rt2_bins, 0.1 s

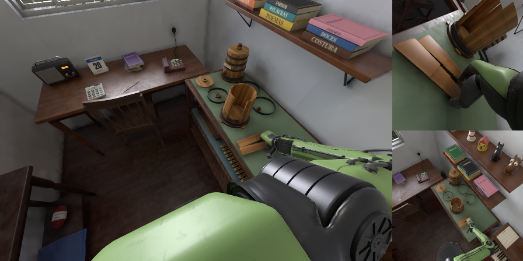R 282 -549 814, -5 -30 -95, 99 -10 -2, 27, tips 15 18 125, 15 76 125, 6 44 74, -10 40 66. Base. Camera 114 -29 1528, 50 -22 -84, -41 -91 0

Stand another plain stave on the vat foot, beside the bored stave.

0 128 128 126 127 128 127 184 128 128 128 128 128 128 128 128 128 128 128 128 128 128 128
